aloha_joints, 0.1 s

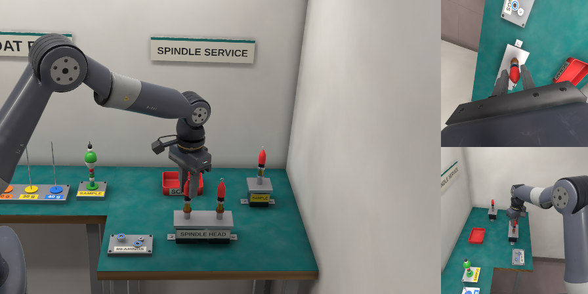R joints -9 44 68 0 69 168, 583 80 152, -1 0 -100, -35 94 0, 28. Torso joints 490. Base. Camera 186 -1042 921, 34 81 -48, 93 -36 6
[-0.149, 0.762, 1.190, 0.002, 1.201, 2.932, 0.25, 0.490, 0.000, 0.000, 0.000]

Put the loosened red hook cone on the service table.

[-0.151, 0.762, 1.190, 0.000, 1.202, 2.936, 0.25, 0.490, 0.000, 0.000, 0.000]
